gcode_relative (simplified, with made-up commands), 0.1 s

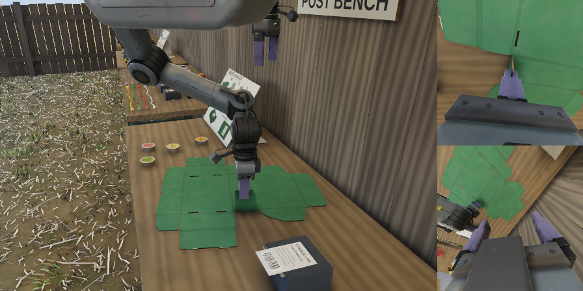R 505 35 427, 0 0 -100, 100 -5 0, 94. L 264 -2 66, 0 0 -100, 85 52 0, 2. Base. Camera -537 -361 611, 80 44 -40, 48 -88 -2

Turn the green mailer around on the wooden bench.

T2 G91 G1 X6.1 Y-6.1 Z0.1 A-0.1 B0.0 C4.0 S0.2
